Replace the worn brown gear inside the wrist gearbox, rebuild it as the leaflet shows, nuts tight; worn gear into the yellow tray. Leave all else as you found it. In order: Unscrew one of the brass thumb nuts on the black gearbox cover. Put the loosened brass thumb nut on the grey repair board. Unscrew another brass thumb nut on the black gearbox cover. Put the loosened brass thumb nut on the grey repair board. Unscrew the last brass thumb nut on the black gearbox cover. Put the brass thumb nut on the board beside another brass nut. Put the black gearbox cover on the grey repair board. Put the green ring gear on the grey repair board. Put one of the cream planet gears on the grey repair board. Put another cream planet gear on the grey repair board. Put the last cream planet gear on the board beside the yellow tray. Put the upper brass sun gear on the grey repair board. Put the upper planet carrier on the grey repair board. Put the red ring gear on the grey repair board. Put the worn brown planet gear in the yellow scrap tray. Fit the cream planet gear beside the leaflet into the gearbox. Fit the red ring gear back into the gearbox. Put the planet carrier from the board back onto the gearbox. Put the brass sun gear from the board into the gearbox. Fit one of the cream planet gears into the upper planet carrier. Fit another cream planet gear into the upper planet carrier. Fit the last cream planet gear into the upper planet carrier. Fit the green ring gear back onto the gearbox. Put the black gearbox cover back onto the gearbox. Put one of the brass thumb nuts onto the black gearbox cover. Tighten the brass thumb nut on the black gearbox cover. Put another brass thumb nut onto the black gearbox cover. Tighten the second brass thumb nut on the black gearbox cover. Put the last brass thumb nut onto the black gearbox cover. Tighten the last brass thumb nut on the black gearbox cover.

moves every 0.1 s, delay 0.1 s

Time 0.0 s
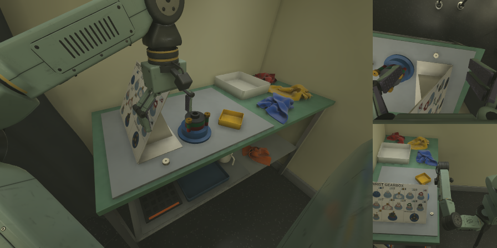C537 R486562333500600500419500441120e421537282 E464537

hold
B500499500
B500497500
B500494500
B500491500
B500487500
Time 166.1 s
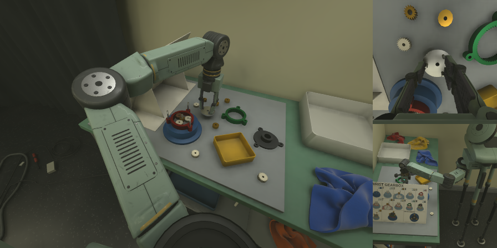C545 R520607378500600500590500457039e454552317 E518545

R499511500
hold
hold
hold
R500501500500500500511
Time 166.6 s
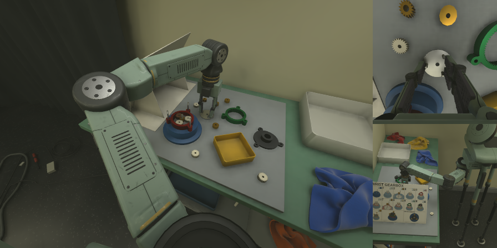C545 R520610378500600500590500457039e453553317 E518545

hold
hold
hold
hold
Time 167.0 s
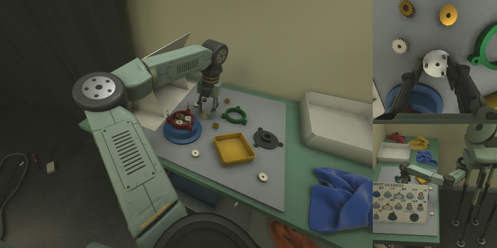C545 R520610378500600500590500457050e453553317 E518545

hold
R500492500
R500478500
R498463498500498500540
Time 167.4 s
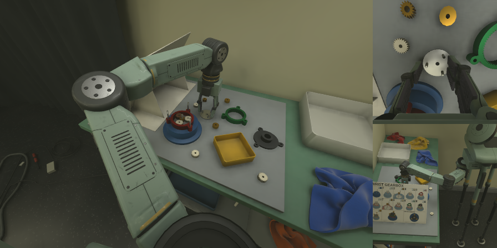C545 R520606378500600500590500457050e454551317 E518545

R495451496500494500540
R489446491500490500540e500477487
R482448485500486500540e492487487
R474460479499484500540e483492481
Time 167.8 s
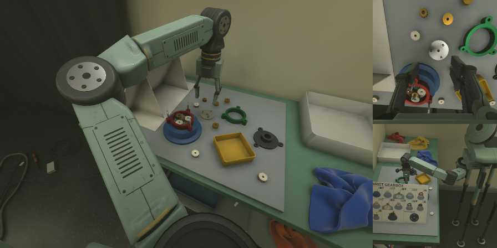C545 R517587375500600501594500467068e454544313 E518545

R466474473499483500540e476490472
R461487469499483501535e470492464
R459497467499482500500e466504466
R463507471499484500500e467516472
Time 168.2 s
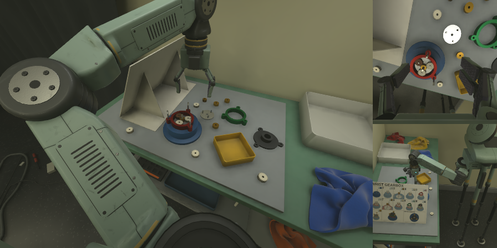C545 R500577362500600501600500495107e441541298 E518545

R471515477499488500500e473517477
R482520485499493501500e482513484
R492522493
R498518499499499500500
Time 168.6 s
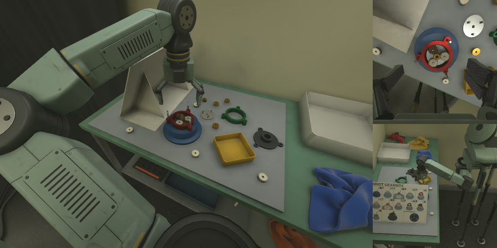C545 R491584355500600500600500506116e432547291 E518545

hold
hold
hold
R500509500
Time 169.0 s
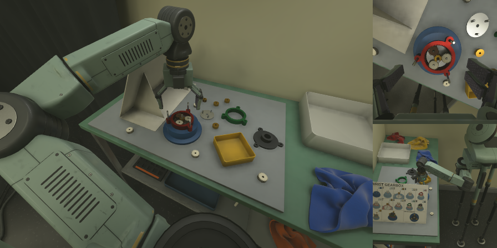C545 R491586355500600500600500507116e432548291 E518545

R500517500
R500523500
R500523500
R500522500
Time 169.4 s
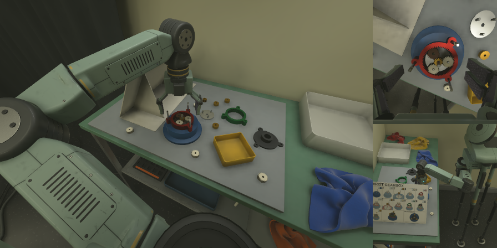C545 R491595355500600500600500507116e430552291 E518545

R500520500
R500516500
R500512500
R500506500
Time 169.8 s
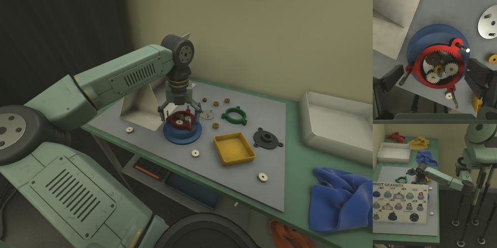C545 R491602355500600500600500507116e429555292 E518545

hold
hold
R500499500500500500480
hold
R500500500
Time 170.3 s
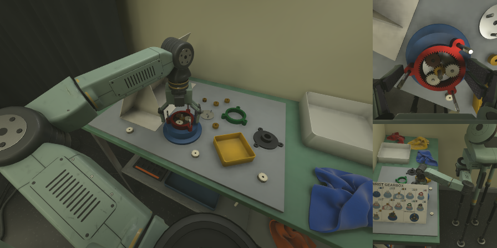C545 R491602355500600500600500507111e429555292 E518545

hold
hold
hold
hold
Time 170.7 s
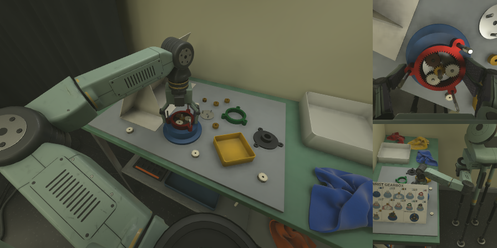C545 R491602355500600500600500507106e429555292 E518545

hold
hold
hold
R500494500
R500485500
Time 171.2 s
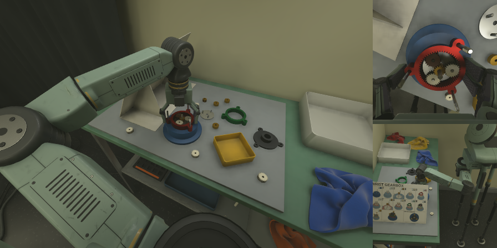C545 R491602355500600500600500507105e429555291 E518545

R500472500
R500463500
R500462500
R503465501
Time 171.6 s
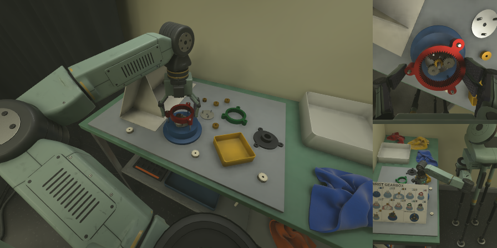C545 R491590355500600500600500507105e431548291 E518545

R514476504
R527486508
R544496513
R556504517
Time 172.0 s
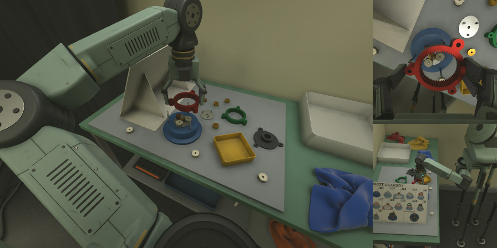C545 R499581358500600499600500507105e440543298 E518545

R562509519
R563514519
R562517518
R563520518
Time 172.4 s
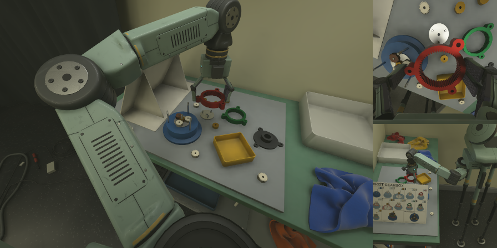C545 R526585366499600499600501507105e458542315 E518545

R563522519
R563523519
R562523519
R562524519
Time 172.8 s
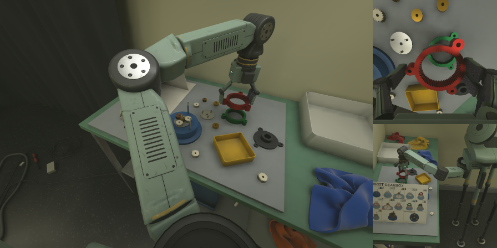C545 R550593372499600499600501507105e475545325 E518545

R562524519
R560524518
R551523515
R541522512
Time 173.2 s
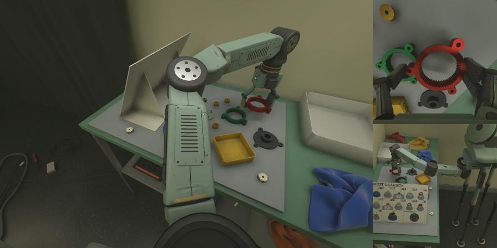C545 R579604381499600499600501507105e506554333 E518545

R527520508
R515517506
R506512503
R502508501
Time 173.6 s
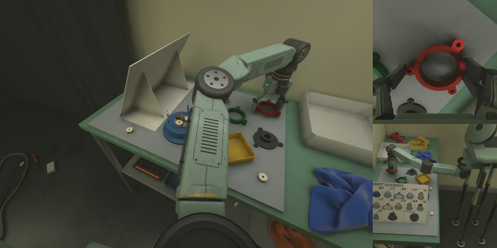C545 R589612384500600499600500507105e515558334 E518545

hold
hold
hold
hold
R499501500500500500513
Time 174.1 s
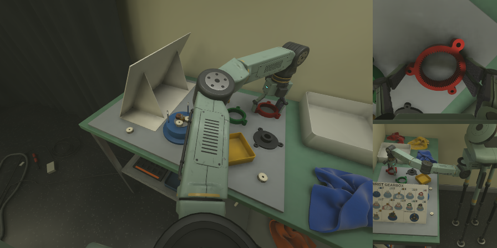C545 R589614384500600500600500507105e514559334 E518545

hold
hold
hold
R501500500
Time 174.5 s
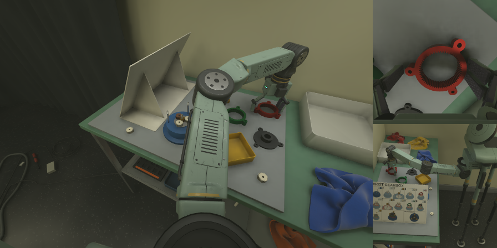C545 R589614384500600500600500507119e514559335 E518545

hold
R500496500
R500487500
R493480499500498500500
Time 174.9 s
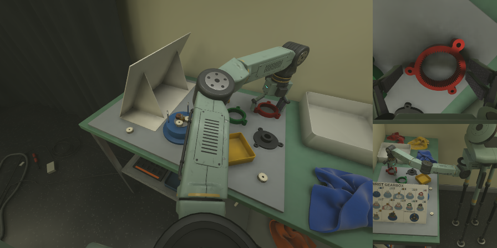C545 R589612384500600500600500507119e515558334 E518545

R480477495500496500500
R463477491500492500460
R449476488500489500460
R439476485500487500460e438482489
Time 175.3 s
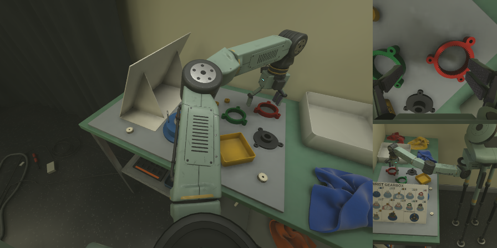C545 R578603382500600500599500516116e506553333 E518545

R437477484499486500460e439486485
R435478484499486500460e439495484
R437478485499486501460e446497482
R435480485499486501460
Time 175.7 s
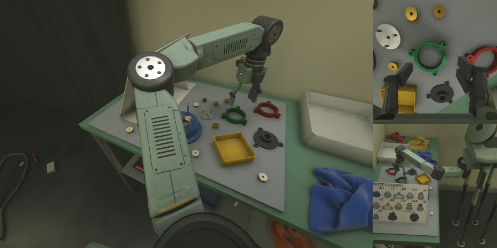C545 R551593375501600501594499535083e479547327 E518545

R437482484498486500460
R436484484498486500464
R436487485499486501500
R437490485499486501500
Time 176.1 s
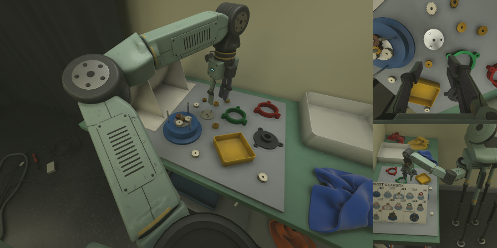C545 R524585368501600501584499554046e457543315 E518545

R438493485499486500500
R443496486499486500500
R452499488499486501500e475505473
R466500491499487501500e481511484
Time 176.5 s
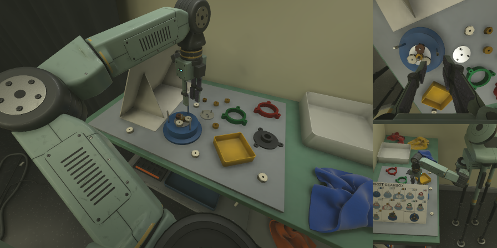C545 R496583362500600501569499572033e438543296 E518545

R478501495499490500500e488512493
R488501498499494500500e494508497
R495501499e498504500
hold
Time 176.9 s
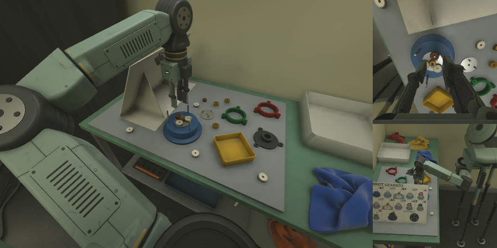C545 R490583360500600500562500579033e434547293 E518545

hold
hold
R500512500
R500524500
R500529500
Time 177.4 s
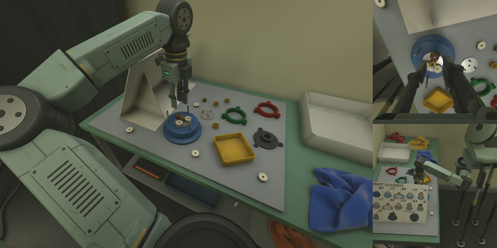C545 R490586360500600500562500579033e433549294 E518545

R500529500
R500523500
R500517500
R500508500
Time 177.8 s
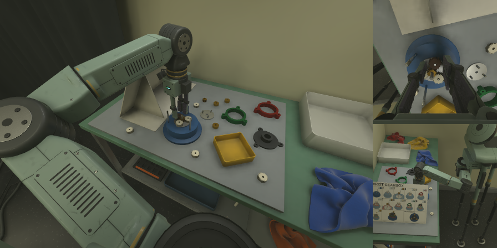C545 R490598360500600500562500579033e431553294 E518545

hold
hold
R500500500500500500482
hold
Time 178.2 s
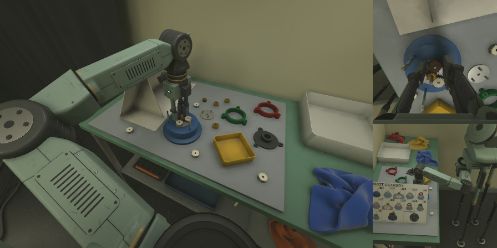C545 R490599360500600500562500579032e431553294 E518545

hold
hold
hold
hold
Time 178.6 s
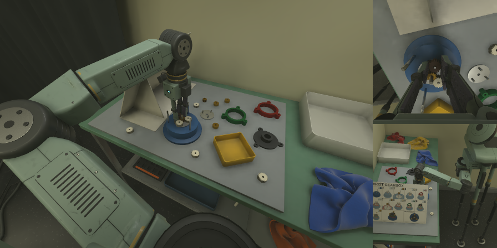C545 R490599360500600500562500579024e431553294 E518545

hold
hold
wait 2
R500493500
R500484500
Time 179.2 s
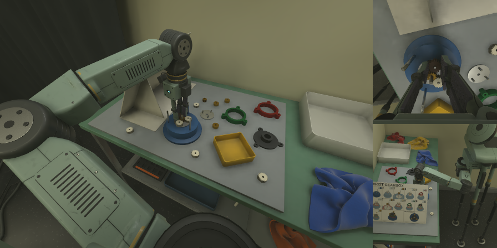C545 R490599360500600500562500579023e431553294 E518545

R500471500
R501462499
R509467493500502500500
R519477486500504501500
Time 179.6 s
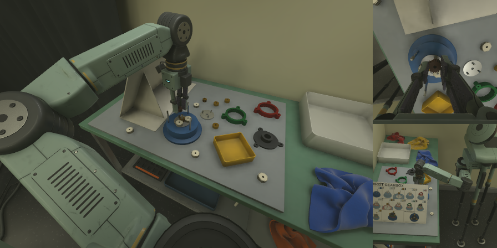C545 R491586360500600500562500579023e434546293 E518545

R531490478500506501500
R540500472500508500500e506497507
R543509470500509499500
R543516469499508499500
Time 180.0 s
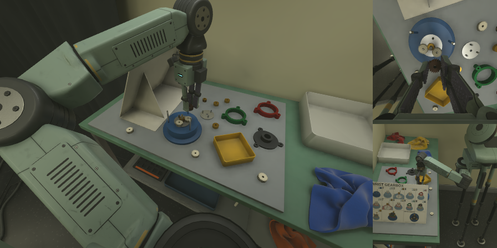C545 R505582350499600501570500572023e437544296 E518545

R544522469499508499500
R544526469499509500500e513505519
R544525469499509500500e516517530
R542522471500508499500e518516530
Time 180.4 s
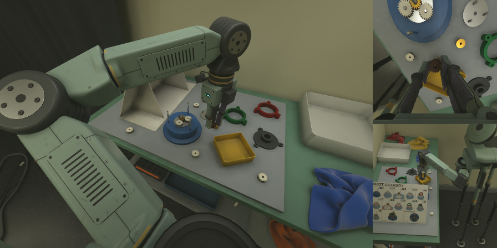C545 R524592336499600500578501562023e443546304 E518545

R534516476500507499500
R524510482500505499500
R513505490
hold
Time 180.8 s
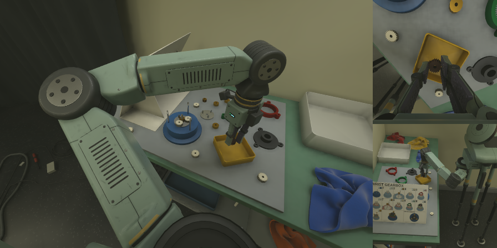C545 R537598327499600501584500555023e449547311 E518545

R500500500
hold
R500502500
R501511500
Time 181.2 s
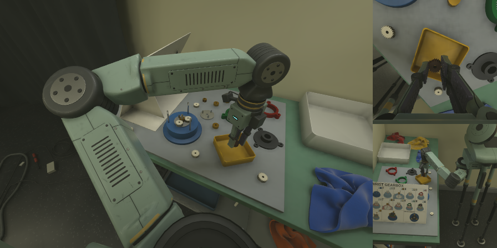C545 R537598326500600500583500555023e449547311 E518545

R501522501
R501525501
R500522500
R500516499
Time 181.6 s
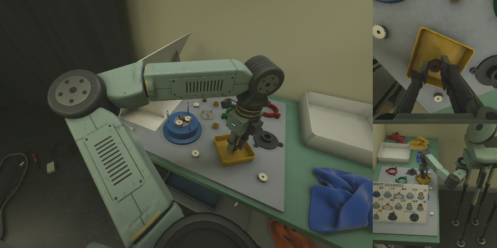C545 R538606327500600500583500555023e449550312 E518545

R500509500
R500504500
hold
hold
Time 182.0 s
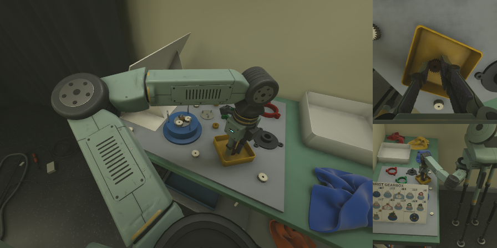C545 R538610327500600500583500555023e448551313 E518545

R500501500499500500510
hold
R500500500500500500500
hold
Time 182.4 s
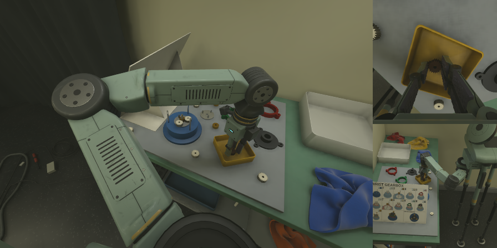C545 R538611326500600500583500555034e448551313 E518545

R500495500
R500488501
R500479501
R500473500e502493498
